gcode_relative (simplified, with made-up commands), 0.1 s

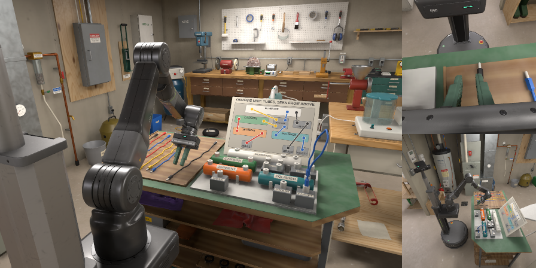R 482 32 955, -67 5 -74, 4 100 3, 21. Base. Camera -432 -467 1445, 86 37 -33, 39 -92 -2

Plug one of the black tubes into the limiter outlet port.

G91 G1 X3.7 Y7.0 Z-2.2 A-0.5 B1.0 C-0.3 S21.3
